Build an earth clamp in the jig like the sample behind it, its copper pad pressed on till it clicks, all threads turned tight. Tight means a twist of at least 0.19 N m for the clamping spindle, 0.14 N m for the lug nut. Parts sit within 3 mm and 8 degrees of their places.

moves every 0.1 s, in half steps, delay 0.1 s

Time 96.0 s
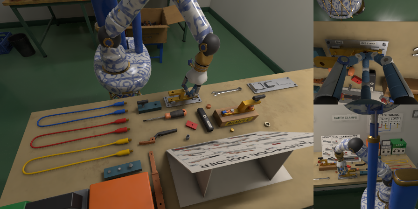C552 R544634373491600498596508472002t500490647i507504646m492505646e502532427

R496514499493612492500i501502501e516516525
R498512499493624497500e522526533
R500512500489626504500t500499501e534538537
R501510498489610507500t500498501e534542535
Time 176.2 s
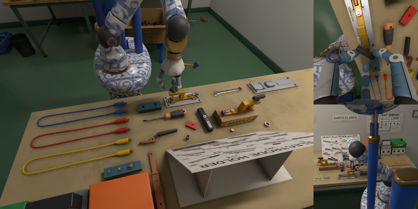C552 R518618369500600500439500421038t500473646i523514647m477514646e499531445

R502498501500522500500e508510506
R496496492500432500500
R494490488502386501500i500499500
R497484488502376501500e452448461
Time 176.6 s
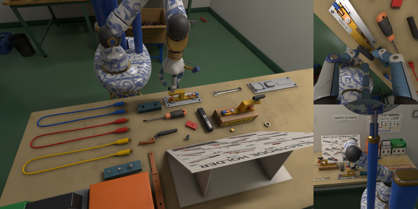C552 R518618369500600500424500435037t500473646i522514646m477514646e501534446

R503480487500376500500i501500500e452454461
R504482488500376500500e452458461
R506484489500378500500e454464461
R509488492500378500500e460472460
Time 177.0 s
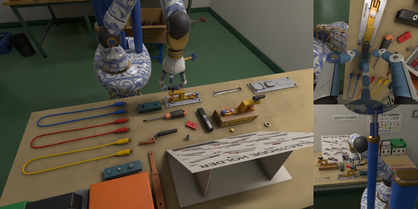C552 R518614367500600500505500400038t500473646i523514646m477514646e490524438

R511494493500378500500e466478463
R514498496500378500500e472484465
R512500497500378500500e477486468
R512500502499378502500e478490473
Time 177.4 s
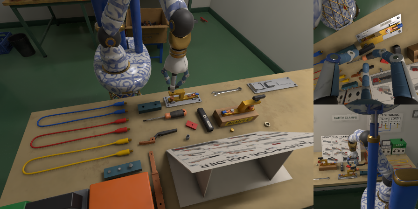C552 R521613365501600500581499442038t500473646i523514646m477514646e483519430

R512500504499378502500e480490477
R512502507502378501500e483494479
R510510510502378501500e487494482
R506518512500384500500e490496484
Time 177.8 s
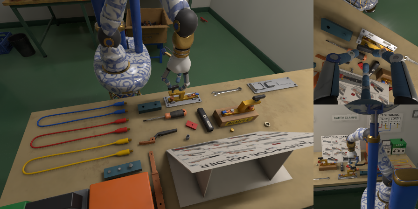C552 R523613366500600500597500526038t500473646i523514646m477514646e479516425

R502522507500426500500
R499524502500472500500
R500516500
hold
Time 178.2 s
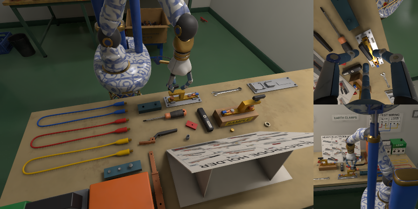C552 R524617367500600500568500573038t500473646i523514646m477514646e478516423

hold
hold
R497500495500550500500
R495502491500600500500e520510513
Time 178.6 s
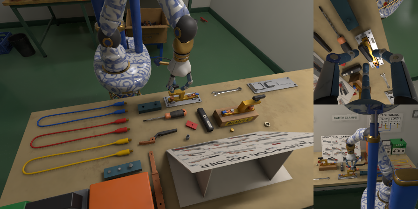C552 R524618367500600500571500571038t500473646i523514646m477514646e479516423

R493502489500622500500e525512520
R491500493500622500500e524510522
R487500494498624499500e521510525
R487500497498624499500t500501500i499500500e522512527
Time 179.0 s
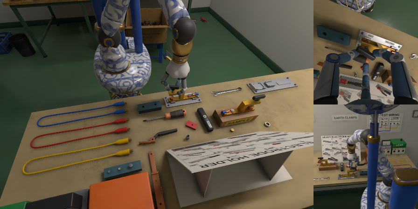C552 R522618365500600500600500491038t500473646i524514646m477514646e483519426

R487500500500622500500e525516530
R488500503500624500500e528518532
R488500506498622499500e531520535
R489500507498624499500i498499500e533524539
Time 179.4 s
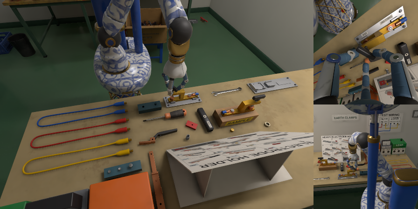C552 R519618365500600500555500416038t500473647i524514646m477514646e488522432

R493500509500624500500e537532540
R496500512500624500500i498499500e539538541
R497502513500622500500e542542541
R500502513498624499500e544546541
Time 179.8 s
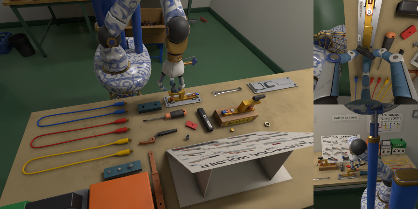C552 R518619368500600500468500405038t500473647i524513647m477514646e495528441

R503500512498622499500e543550537
R503500510501606498500i498500500e536546529
R499498502500522500500
R496496492500432500500
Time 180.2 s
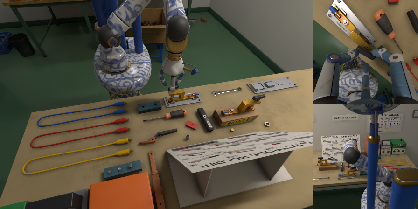C552 R518619370500600500411500454038t500473647i524513647m477514646e504538449

R496490489502386501500
R498484486502376501500i501500499e453448463
R503480487500376500500i501500500e455454464
R504482488500378500500i501500500
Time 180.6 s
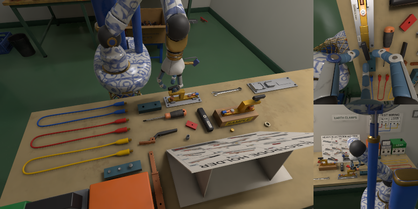C552 R518616367500600500471500404037t500473647i522513647m477514646e497529443

R506484489500378500500
R510488490500378500500e460470460
R511494493499378502500e469478465
R512498497499378502500e472482468
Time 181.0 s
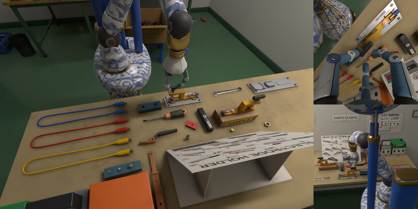C552 R520613365501600500557500418037t500473647i523513647m477514646e487521435

R511500499502378501500e474486469
R512500502502378501500e477490471
R513500503500378500500e479490475
R512502507500378500500e481490479
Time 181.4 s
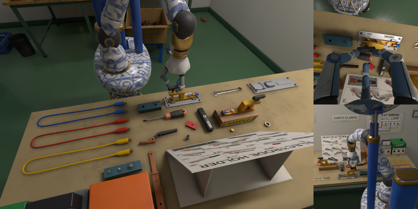C552 R522613365500600500600500493037t500473647i523513647m477514646e481518428

R510510510500376500500e485492480
R506518512502386501500e490496484
R502522507500428500500e500502490
R502524501500482500500e508506496
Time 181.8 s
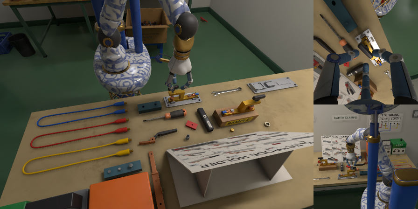C552 R524616367500600500572500569037t500473647i523513647m477514646e478516424

R498516496500546500500e516508505
R493506492500596500500e520508513
R492500491498618499500e522508517
R489500491498624499500e522510520
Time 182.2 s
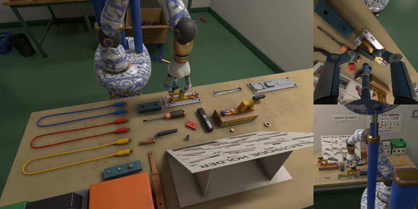C552 R523619366500600500594500535038t500474647i524513647m477514646e481518425

R487500494500624500500e524512524
R487500497501624498500t500499500e526516526
R487500500498622499500e526516531
R488500503498622499500i499500499e529520534
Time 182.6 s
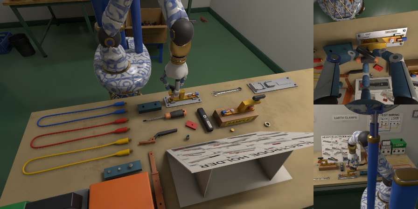C552 R521619365500600500585500448038t500473646i524513647m477514646e486520429

R488500506500622500500e533522536
R489500507500624500500e534528537
R493500509500624500500i498500499e537532540
R496500512498622499500e539538541
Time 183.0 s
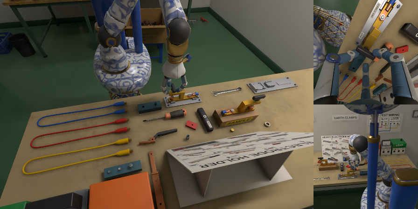C552 R518619366500600500513500401038t500473647i524513646m477514646e493525437

R497502513498622499500i498500500e542542541
R500502513500622500500t500501500e541548538
R503500512501622498500e542552534
R503500510500608500500
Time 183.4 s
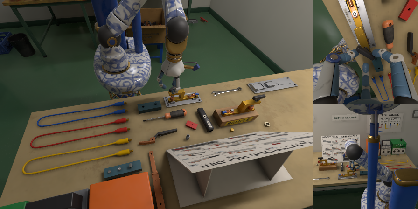C552 R518619369500600500431500428038t500473647i523514646m477514646e501534446

R500498503500524500500
R496496492500432500500
R496490486500386500500e459448468
R498484486502378501500i501500500e456450465
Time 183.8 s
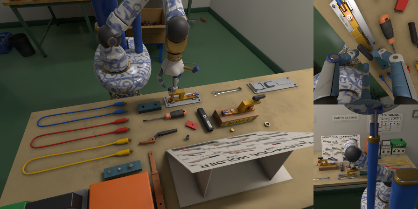C552 R518619369501600500432500427037t500473647i522513646m477514646e503536447

R502482488502376501500e453452463
R504482488500378500500e450456463
R506484489500376500500e453460463
R510488490500376500500e457466461
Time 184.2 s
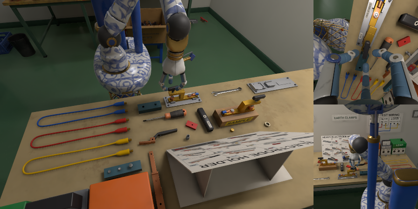C552 R518615366500600500515500401038t500473647i523513647m477514646e493526439

R512494492500376500500e463472463
R512498497500378500500e469480465
R513498500500378500500e471484469
R513500503500378500500e474486472
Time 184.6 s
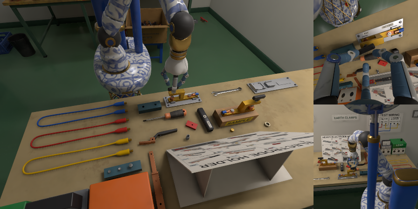C552 R521614365501600500587499451038t500473647i523513647m477514646e485520432

R512500504500378500500e477488474
R511502506499378502500e482490478
R508510509499378502500e485494480
R507518511500386500500e489496481
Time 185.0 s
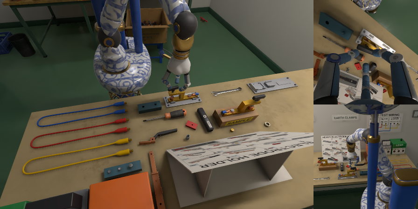C552 R523614366500600499593500537038t500473647i523513647m477514646e480517426

R502524507502428501500
R500524503500472500500
hold
R499504502
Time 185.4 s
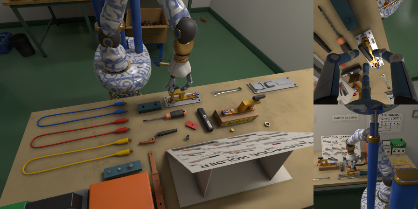C552 R524619367500600500568500573038t500473647i523513647m477514646e480517423

hold
hold
R498500493500548500500
R496500489500594500500e520510513
R495500491500612500500e523512519
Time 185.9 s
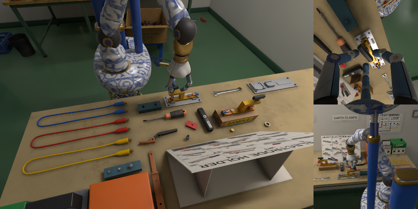C552 R524619367500600500577500564038t500473647i523513647m477514646e480517424

R491500493500616500500e524512522
R488500496500616500500i499500500e523512523
R488502496498616499500e524514524
R488500498498616499500i498500500e526516528
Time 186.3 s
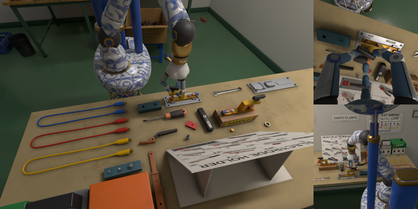C552 R522620365500600500599500486038t500473647i524513647m477514646e485520428

R486500502500616500500e528518530
R488500506500614500500e528520532
R489500507500614500500e531524535
R491500508498616499500e534530537
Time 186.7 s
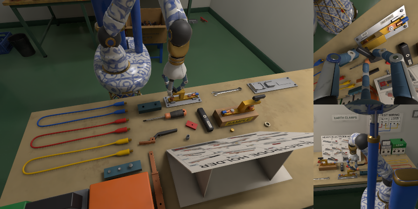C552 R519620365500600500555500417038t500473647i524514647m477514646e491524434

R493500509498616499500e536534539
R496500512500616500500e538538538
R497500510500608500500e538540533
R498500506500568500500i498500499
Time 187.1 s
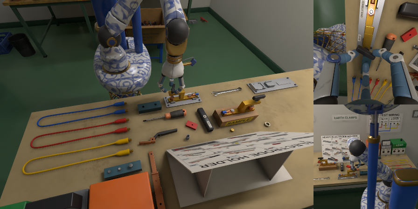C552 R518620368500600500474500403038t500473647i524514647m477514646e498530442

hold
R500500500500504500500
hold
hold
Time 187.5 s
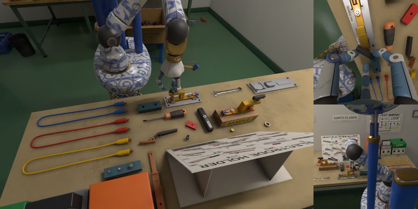C552 R518620368500600500447500415038t500473647i523513647m477514646e501534445

R500500503500542500500
R504500508500582500500
R505500509498592499500
R505500507500582497500i498499500e527540521
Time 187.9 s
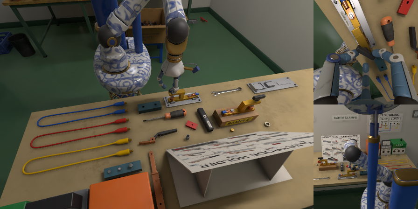C552 R518620369500600500425500434038t500473647i524514647m477514646e504537447

R503500505501568498500i496499499
R505500504500554500500t500499500i493500499
R503500502500536500500i491500498
R502500501500524500500t500498500i489500498
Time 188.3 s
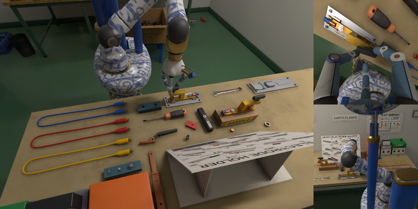C552 R519620370500600500402500479041t500475646i530512648m477514646e508544451

Ri487500497
Rt500497501i486500497
Ri485500497
R500500500t500499501i488502498m501499500
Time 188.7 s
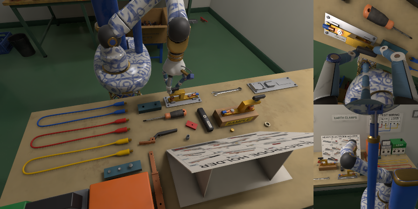C552 R519620371500600499401500489041t500474646i530512647m477514646e509545451

Rt500501500i488501497m503498499
R498500499501490498500t500495500i495501498m498501500
R497500498500476500500t500485500i505507499m488507500
R497500498500470500500t500478501i512511500m481511501
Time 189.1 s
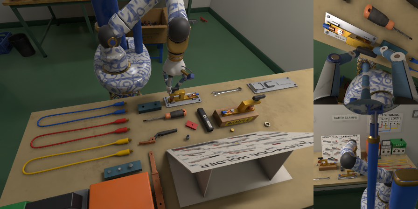C552 R519620371500600500401500485039t500474646i529513647m478513646e509545451

R498496499500468500500t500480500i513512500m483510500
R497490498500470500500t500486500i509507500m490506500
R497482498500472500500t500496500
R498470499500480500500e491486498
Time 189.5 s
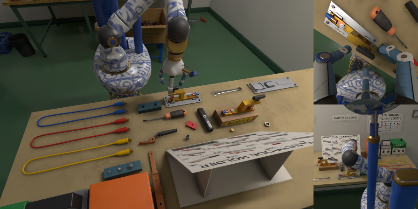C552 R519619370501600499407500463078t500451647i540524647m460523647e506541450

R498456499502488501500t500502500e490488500
R500444500
R500438500500498500500
R500438500
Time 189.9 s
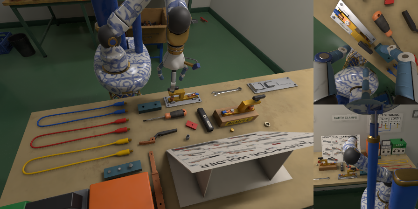C552 R518611370500600500411500454080t500451647i542524647m459524647e503538450

R500444500
R500456500
R500468500
R500482500
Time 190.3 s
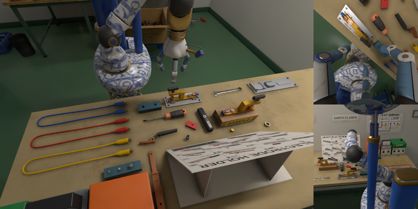C552 R518599370500600500412500453080t500451647i542524647m459524647e500534450

R501492498
hold
hold
hold
